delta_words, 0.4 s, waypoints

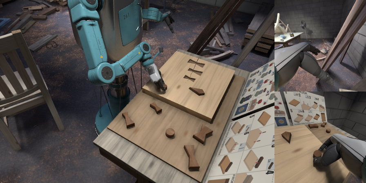R 135 731 773, 52 86 0, 1 0 -100, 14, tips 15 26 124, 15 65 126, 7 45 62. L 236 648 1284, 64 77 3, -11 12 -99, 96, tips 15 12 123, 21 -106 124, 4 -106 125. Base. Camera 793, 0 70 71, 100 1 0

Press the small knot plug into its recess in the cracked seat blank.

R down 8 tipaway 0 close 14t500504499i500496499m500500500 L right 0 B500500500
